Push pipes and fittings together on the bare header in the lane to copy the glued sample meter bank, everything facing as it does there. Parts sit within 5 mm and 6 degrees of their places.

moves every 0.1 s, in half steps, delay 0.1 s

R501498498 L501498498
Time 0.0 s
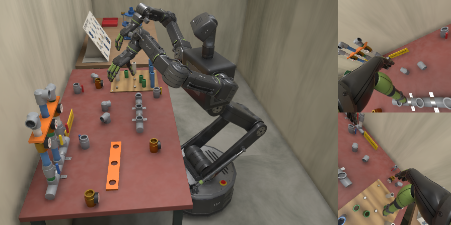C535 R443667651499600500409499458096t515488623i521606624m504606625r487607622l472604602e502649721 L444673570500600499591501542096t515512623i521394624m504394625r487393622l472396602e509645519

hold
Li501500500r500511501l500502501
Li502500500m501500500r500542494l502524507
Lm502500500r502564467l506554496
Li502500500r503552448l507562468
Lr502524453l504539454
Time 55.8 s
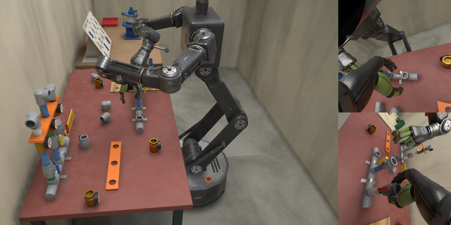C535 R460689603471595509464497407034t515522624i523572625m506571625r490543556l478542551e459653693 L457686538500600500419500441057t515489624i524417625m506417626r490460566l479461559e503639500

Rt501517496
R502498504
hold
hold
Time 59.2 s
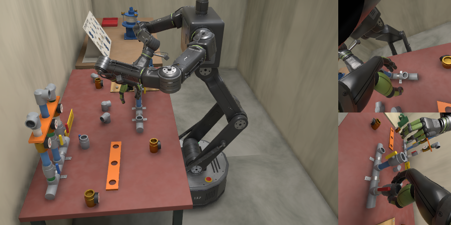C535 R459699603471595511464499407034t515522624i523572625m506571625r490543556l478542551e461658694 L457686538500600500419500441057t515489624i524417625m506417626r490460566l479461559e503639500

hold
R503500502t501510498i499495499m500496499
Rt500502500i500499500m500499500
Rt500498500i500502500m500502500
Rt500499500i500501500m500501500
R500498503t500498500i500503500m500503500
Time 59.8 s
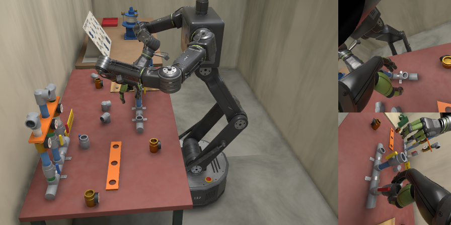C535 R460699603471595511464499407038t515521625i524573625m506573625r490543556l478542551e461658694 L457686538500600500419500441057t515489624i524417625m506417626r490460566l479461559e503639500

R500496503t500499500i500501500m500501500
Rt500495500i500504500m500505500r500498502l500499502
R502492501t500494500i500505500m500505500r500499504l500499503
R502482501502500501500t500492500i500507500m500508500r500498507l501498505
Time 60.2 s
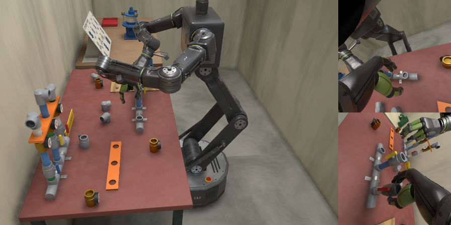C535 R459699603471595511464499407044t515518625i524576625m506576625r490542557l478542552e461658694 L457686538500600500419500441057t515489624i524417625m506417626r490460566l479461559e503639500

R503468502l500499503
R502440504498500499500r500500504l501498504
R499416507498500496500t501506500i500495500m500495500r500499504l501499504 L502496504t500495500i500505500m500505500
R497416533499500494500i500495500m500495500 L503488512
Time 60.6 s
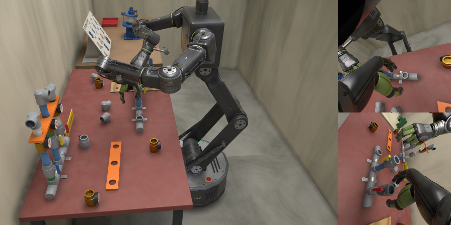C535 R459689603471595510464499407056t514511625i524582625m506583625r490541563l478539557e459654693 L457686538500600500419500441057t515489624i524417625m506417626r490460566l479461559e503639500

R492434562498500493500i500495500m500495500 L505478529500498500500t500495500i500505500m500505500
R488462590496500492500t500504500 L508474562500494500500t500499500i500501500m500501500
R486488606496500492500t500511498i500494499m500495499r500501498l500500498e549482622 L509476589500492500500t500491499i500505500m500505499r500500499l500500499
R484502612497500490500t500503500i500498500m500498500r500501500l500500499 L512482605500492500500t500498500i500502500m500502500r500500501l501500500
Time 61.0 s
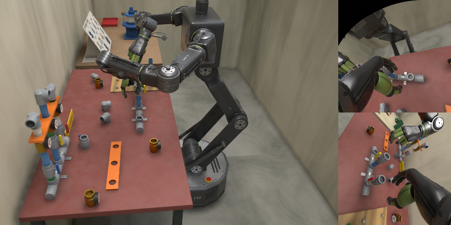C535 R457678617476597509464499407043t515519625i524576625m506577625r490540566l479539560e461646706 L458682547500600500421500439047t515484624i524422625m506422626r490460566l479461559e502639501

R482506610497500490500t500497500i500501500l500500501 L512488611500492500500t500491499i500505499m500505499r500500499l500500499e463502527
R485510607497500490500i500502501m500502501r500500501l500500501 L512496611500492500500t500502500i500499500m500499500r500500501l500500501e459502534
R486514606496500492500 L512498608500492500500e458508538
R485516607496500492500 L512502608502492501500e457512542
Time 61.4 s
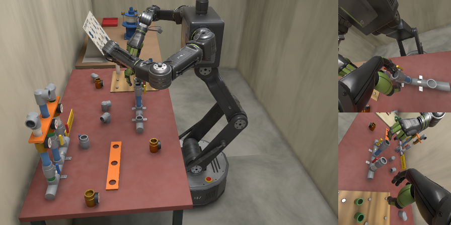C535 R454680641483598506464500407042t515518624i524576626m506576625r490541566l478539559e478643732 L460680571500600499424500435038t515479624i524426625m506426625r490460566l478461559e494639507

R483518606497500490500 L511504610502490501500e455512548
R483522606499500492500 L512508611501490498500e453510554
R483526603498500493500 L512512608501492498500e453510560
R484532602496500492500 L512516605502492501500e457514565
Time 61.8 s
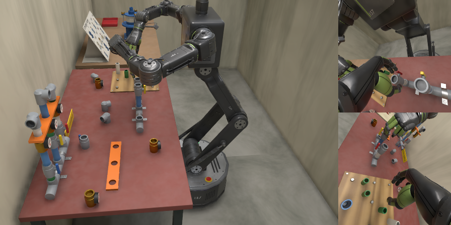C535 R450685665489599504464500407043t515518624i524575626m506576626r490541566l478539559e499638748 L462682595501600499429500430042t515481624i524424625m506424625r490460566l478461560e483641518

R485538600497500490500 L512518605502492501500e460512568
R486546593499500492500 L512524605502492501500
R488554584498498493500 L510528604502490501500
R491560564498498493500 L511536600502490501500
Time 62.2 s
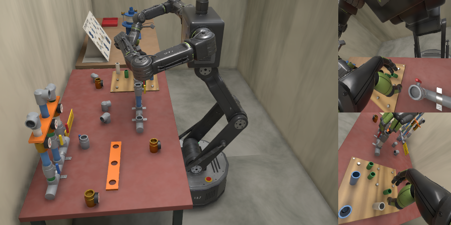C535 R447694686496600501464500407043t515518624i524575626m506576626r490541566l478539559e512634753 L464687619500600499433500426042t515481624i524424625m506424625r490460566l478461560e474644533

R495558542499500494500 L511544597502492501500
R498544519 L509556589502492501500e485526575
R501526506501500498500 L510564579502492501500
R503510500 L507568556502492501500
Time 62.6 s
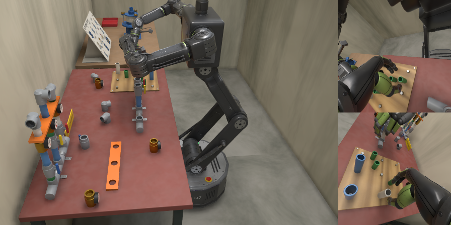C535 R445706694499600500465500406043t515518624i524575626m506576626r490541566l478539559e513635754 L465698640500600499438500421042t515481624i524424625m506424625r490460567l478461560e469649550

R501502498500500500500 L506566535502494501500
L503550515502496501500
R502496497 L502530504
L501512498
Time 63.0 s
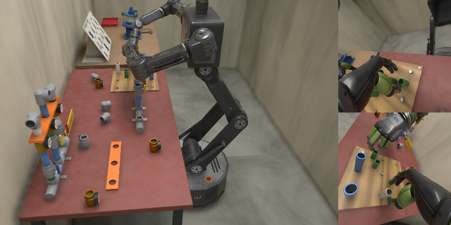C535 R445707695500600500465500406043t515518624i524575626m506576626r490541566l478539559e513636753 L466710647500600500441500419042t515481624i524424625m506424625r490460567l478461560e470657558

hold
hold
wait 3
L502498497500498500500
R502496494
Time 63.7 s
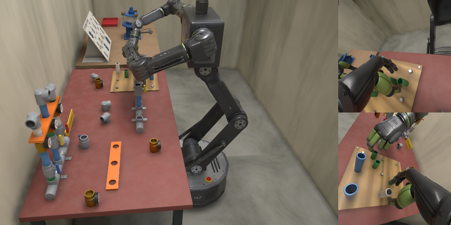C535 R445706695500600500465500406043t515518624i524575626m506576626r490541566l478539559e513636753 L466711647500600500441500419042t515481624i524424625m506424625r490460567l478461560e470658558

hold
hold
L501498498
hold
L501498498
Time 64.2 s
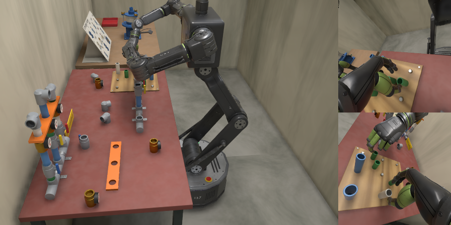C535 R445706694499600500465500406043t515518624i524575626m506576626r490541566l478539559e513636753 L466711647500600500442500419042t515481624i524424625m506424625r490460567l478461560e470658558

L498504496
L495512496
L495524496
L497534498
L500534497
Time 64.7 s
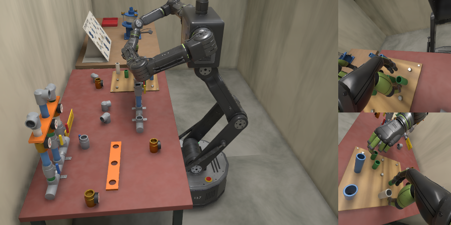C535 R445706694499600500465500406043t515518624i524575626m506576626r490541566l478539559e513636753 L464714646500600500442500419042t515481624i524424625m506424625r490460567l478461560e471659558

L501528498t500498500i500503500m500502500
L501520498t500494500r500500499l501500499e502504507
L501512498t500498500i500502500l501500500
Lt500493499i500504499m500503499l500500499
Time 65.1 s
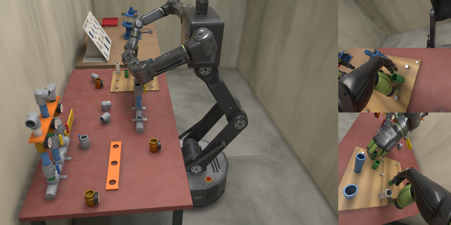C535 R445706694500600500465500406043t515518624i524575626m506576626r490541566l478539559e513636753 L464721646500600500442500419039t515480624i524426625m506426625r490460566l479461560e472662559

L504500498t500502500i500500499m500501500l500500501
Li500499500
hold
hold
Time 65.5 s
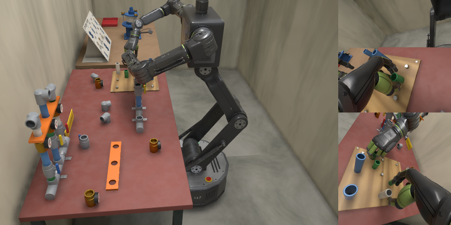C535 R445706694500600500465500406043t515518624i524575626m506576626r490541566l478539559e513636753 L464722646500600500442500419035t515478624i524428625m506427625r490460566l479461560e472662559

Lm500499500
Lt500495500i500502500m500502500l500500499
Lt500498500i500503500m500503500
L504498498t500491499i499505499m500504499
Lt500499500i500503500m500502500
Lt501491498i500505499m500504499r500500499l500500499
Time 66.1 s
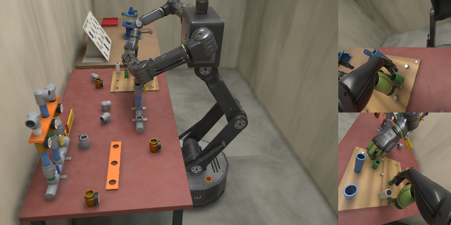C535 R445706694500600500465500406043t515518624i524575626m506576626r490541566l478539559e513636753 L464722646500600500442500419031t515476624i524429625m506430625r490460566l479461559e472662559

Lt500500501i500501501m500502501r500500501l501500500
Lt500494499i500503499m500503499r500500499
Lt501484495i499507498m500507497r500499498l500499498
Lt502477492i499512497m500511496r500500497l500500497
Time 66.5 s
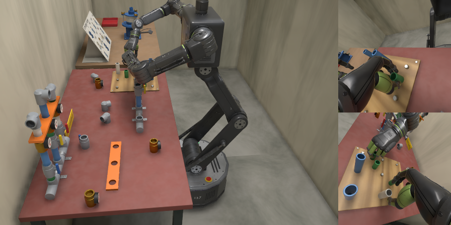C535 R445706694500600500465500406043t515518624i524575626m506576626r490541566l478539559e513636753 L464722646500600500442500419024t516471624i523432625m506432625r490460566l479461559e472662559

Lt501482494i499509498r500500497
Lt502476490i498513496m500514495r500500497l501499498
L501496498t502474490i498514496r500500497l501499498
Lt503473488i498514495m500514494r500500497l501499498
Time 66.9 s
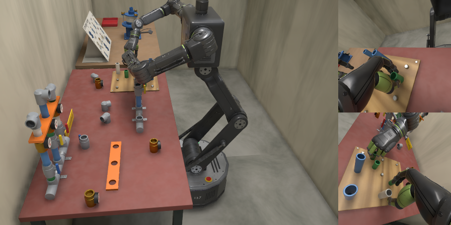C535 R445706694500600500465500406043t515518624i524575626m506576626r490541566l478539559e513636753 L464722646500600500442500419018t516468623i524435625m506434624r490460562l479461556e472662559

L501494498t503471487i498516495m499516494r500500497l500500498
L501482498t503470487l500500498
L502466497t503470486i497517494m499517493r500499497l500500498
L502440494500494500500l500499498
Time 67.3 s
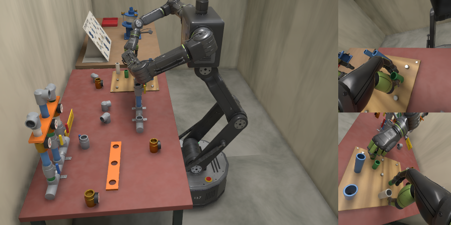C535 R445706694500600500465500406043t515518624i524575626m506576626r490541566l478539559e513636753 L464720646500600500442500419017t516467623i524436625m505435624r490460559l479460553e472662559

L501416486500488500500t503470487i498516495
L502406468500484500500t502472488i498515495m501515494r499499499e489450456
L502408448500480500500e496448436
L502416433501478498500t501474489i498514495m500514494r499498499e508454422
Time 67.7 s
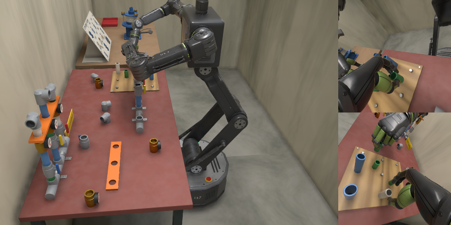C535 R445706694500600500465500406043t515518624i524575626m506576626r490541566l478539559e513636753 L464704643500600500448500414017t516467623i524436625m505435624r490459557l479459551e470654552

L503426421501478498500t501476490i498513495m500513494
L502436413501478498500t501477491i499512496m500513495
L501444407501478498500m500512495
L502452403498480499500t501477491
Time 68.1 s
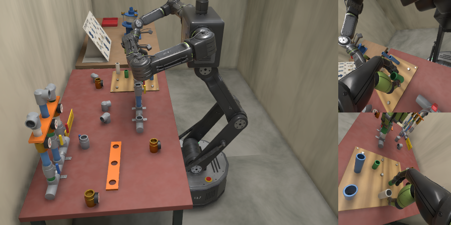C535 R445706694499600500465500406043t515518624i524575626m506576626r490541566l478539559e513636753 L465688627500600501464501407017t516468623i524436625m506435625r490457556l478459551e474645533

L502458400498480499500t501478491e554474415
L502464397501478498500e566472412
L502468397501478498500
L503472396501478498500t501476491i497512496m500513495
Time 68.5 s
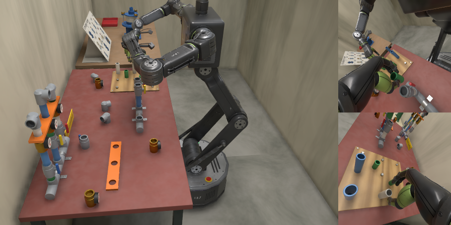C535 R445706694500600500465500406043t515518624i524575626m506576626r490541566l478539559e513636753 L465679605500600502479502402017t516468623i524436625m506435625r490457556l478459551e487639513

L501474394498478499500t502475490i497513496
L502478393498480499500
L501482394500480500500
L502488393501478498500
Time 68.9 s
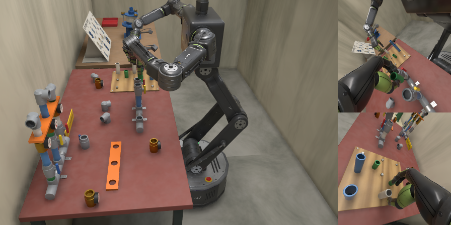C535 R445706694499600500465500406043t515518624i524575626m506576626r490541566l478539559e513636753 L465673582500600503496503400017t516468623i523436625m506435625r490457556l478459551e506636498

L501492392501478498500
L501504394500478500500
L500518399500478500500
L502548420500480500500t501476491i498513496
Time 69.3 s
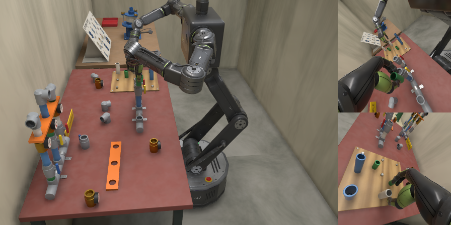C535 R445706694499600500465500406043t515518624i524575626m506576626r490541566l478539559e513636753 L466672559500600504513504401017t516468623i523436625m506435625r490457556l478459551e526634491

L502576446500480500500
L501596473498478499500
L502600491500478500500
L503590500500482500500
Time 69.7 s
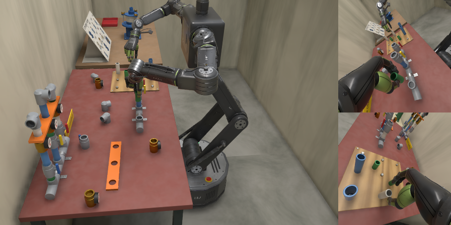C535 R445706694499600500465500406043t515518624i524575626m506576626r490541566l478539559e513636753 L466687546500600504528504404018t515468623i523436625m506435625r490457556l478459551e537634489

L503572500500484500500t502477491i499511496m500512495e500506500
L503550502502488501500e497500500
L502530501500494503500e500502500
L503514500499498502500
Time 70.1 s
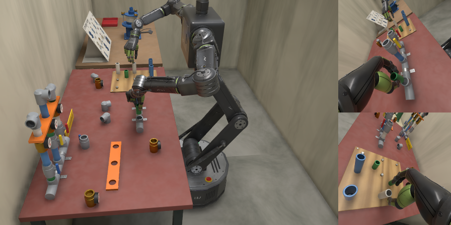C535 R445706694499600500465500406043t515518624i524575626m506576626r490541566l478539559e513636753 L466704546500600505540505408018t515468623i524436625m506435625r490457556l478459551e537636489

hold
hold
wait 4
L500498503
hold
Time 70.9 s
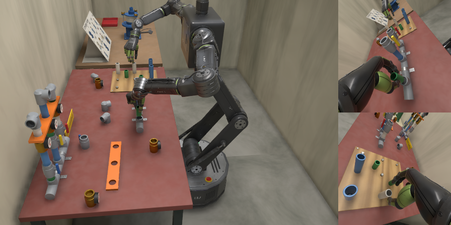C535 R445706694499600500465500406043t515518624i524575626m506576626r490541566l478539559e513636753 L466706546499600504540504409018t515468623i524436625m506435625r490457556l478459551e537636489

hold
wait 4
R503502500
R502506501
R502508501
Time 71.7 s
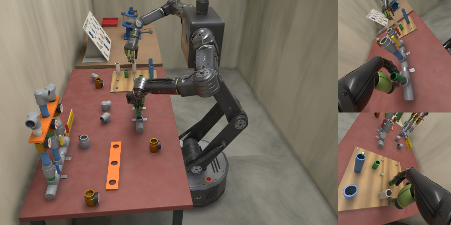C535 R445706694499600500465500406043t515518624i524575626m506576626r490541566l478539559e513636753 L466706546499600504540504409018t515468623i524436625m506435625r490457556l478459551e537636489

R502508501
R503510502 L503500500
R503510502 L503504500
R503510502 L503508500498498499500
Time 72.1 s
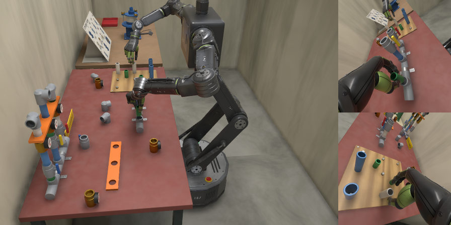C535 R445709694499600500465500406043t515518624i524575626m506576626r490541566l478539559e512637753 L466706546499600504540504409018t515468623i524436625m506435625r490457556l478459551e537636489

R503510502 L503510500
R502510501 L503510500498500499500t503476491i498511496m499513495
R501508498 L503510500
R501508498t500504499i500497499m500498499 L503510500
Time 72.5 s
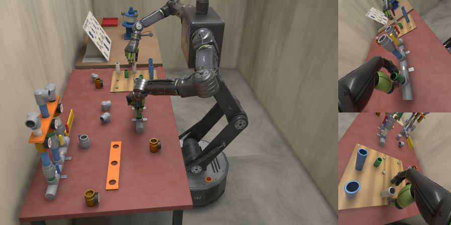C535 R446711695500600500465500406043t515518624i524575626m506576626r490541566l478539559e512637753 L466708546500600504541503409018t516468623i524436625m506435625r490457556l478459551e536637489

R502508501t500510499i500494499m500495499r500500498l501500499 L503510500
R502510501t500505499i500497499m500497499r500499500l501500500 L503508500
R503510500t501516497i499492499m500492498r500500498l500500499 L503508500
R503510500t500502500i500499500m500499500r500500501l500500501 L501508498
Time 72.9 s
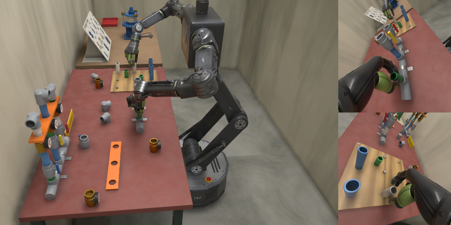C535 R446714695500600500465500406033t515524623i524571625m506573625r490540565l479539559e511638753 L466711546500600503541503409017t517468623i524436625m506435625r490457556l478459551e536638489

R502508501t501513498i499493499m500494499r500501498l500500499 L500508500
R502508501t499492502i501503501m500502502r500500501l500500501 L502508501
R501510498r500500501 L503508500
R501508498t499489502i501505501 L503508500
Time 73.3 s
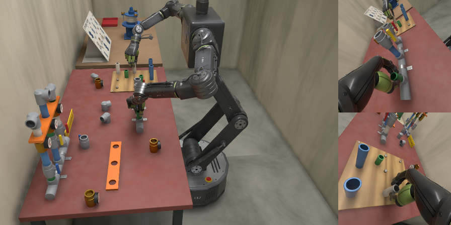C535 R446716695499600500465500406022t516531623i523567625m506569624r490541564l479539559e511639753 L466713546500600503541503409017t517468623i524436625m506435625r490457556l478459551e535639489

Rt500495501i500502500 L502508501
Rt500499500
L501498498
hold
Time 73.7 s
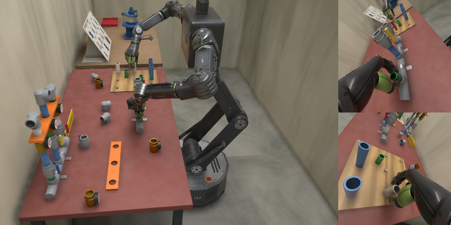C535 R446717695499600500465500406035t515522625i524571625m506571626r490540566l478539560e511639752 L466714546500600503541503409017t517468623i524436624m506435624r490457556l478459551e535639489

hold
hold
hold
Lt500476491i498512496
Rt500502500m500498499 Lt500481493i498510497m500510496l500499499
